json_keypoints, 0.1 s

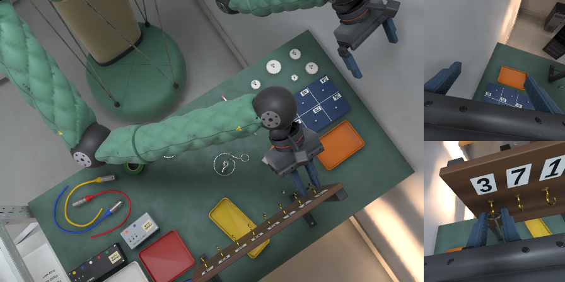R 916 63 331, 82 -8 -57, -10 -100 0, 24. L 782 388 332, 74 15 -66, 11 -99 -11, 110. Camera 818 -138 1142, -14 12 -98, 62 78 1
{"right": {"points": [818.2, 73.4, 399.3, 918.4, 85.4, 330.7, 914.0, 41.4, 330.9]}, "left": {"points": [693.1, 369.3, 411.1, 788.7, 323.3, 325.2, 775.0, 451.8, 339.6]}}

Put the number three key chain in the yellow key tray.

{"right": {"points": [818.1, 73.3, 399.3, 918.0, 82.3, 330.8, 914.2, 44.3, 330.9]}, "left": {"points": [692.9, 369.3, 411.1, 788.5, 323.3, 325.2, 775.0, 451.8, 339.7]}}
